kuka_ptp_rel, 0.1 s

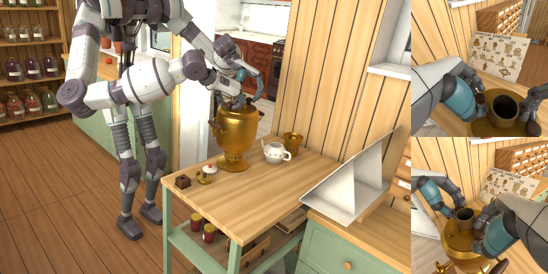R joints 55 35 -39 103 74 -68 24, 667 -20 307, -29 48 -83, 86 52 0, 28, tips 21 34 153, 34 82 155, 9 82 155. L joints 51 33 -43 122 14 -100 97, 677 104 308, 29 -33 -90, -75 -66 0, 28, tips 22 -34 153, 33 -82 154, 9 -82 155. Torso joints 540. Base. Camera 1365 -955 708, -59 68 -43, 74 67 5

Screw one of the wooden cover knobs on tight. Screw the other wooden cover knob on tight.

R: PTP_REL {A1 -0.01, A2 0.01, A3 0.01, A4 0.05, A5 -0.02, A6 -0.01, A7 0.03}
R: GRIP(28.1)
L: PTP_REL {A1 -0.19, A2 0.06, A3 0.08, A4 0.13, A5 -0.12, A6 0.17, A7 0.16}
L: GRIP(28.1)
